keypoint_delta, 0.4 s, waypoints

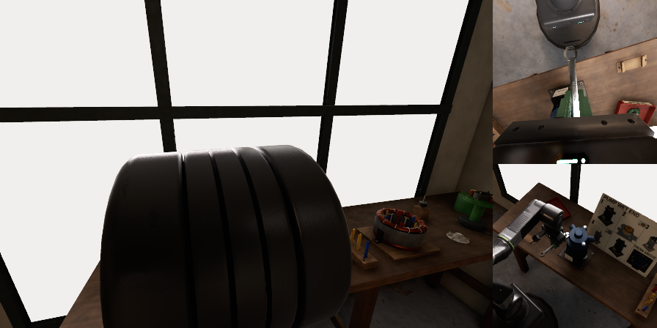R -49 374 460, 0 100 0, -100 0 -2, 12. Base. Camera 1350, 0 30 95, 100 0 0

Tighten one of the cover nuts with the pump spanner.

R495500514488501500513501501 B500500500
